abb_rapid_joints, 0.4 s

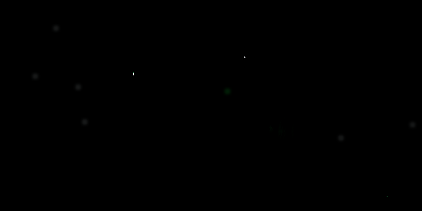R joints 169 26 133 -32 10 -159, 538 -260 1315, 71 33 -62, 11 -93 -36, 96. L joints 148 11 124 8 31 -16, 629 304 1241, 81 6 -59, 8 -100 0, 96. Torso joints 831. Camera 560 923 1606, -9 -86 -50, -100 7 7
T_ROB_R: MoveAbsJ [168.7,26.1,132.6,-32.3,9.7,-159.1], vmax, fine, tool0;
T_ROB_R: g_MoveTo 96.0;
T_ROB_L: MoveAbsJ [148.2,10.6,123.9,8.5,30.9,-15.6], vmax, fine, tool0;
T_ROB_L: g_MoveTo 95.6;
Set_torso [831.2];

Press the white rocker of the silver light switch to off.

Stop;
